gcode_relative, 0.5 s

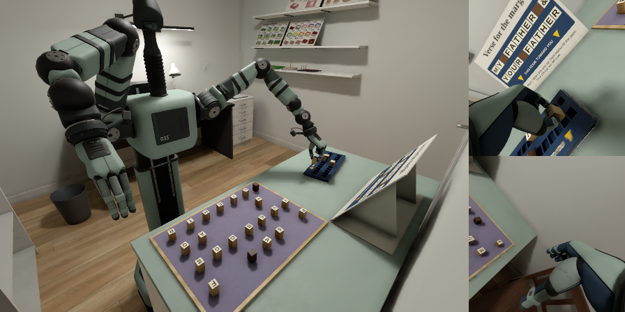R 482 -291 303, 0 0 -100, 100 0 0, 81, tips 13 -10 103, 18 89 104, 3 90 105, -11 90 102. L 463 532 89, -1 0 -100, -99 -11 1, 7, tips 13 -26 104, 14 -53 105, 6 -38 53, -8 -36 47. Base. Camera 885 -354 561, -67 59 -45, 67 74 -1

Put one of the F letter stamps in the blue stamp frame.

T2 G91 G1 X-9.9 Y103.1 Z-7.2 A0.0 B-0.1 C2.0 S0.0
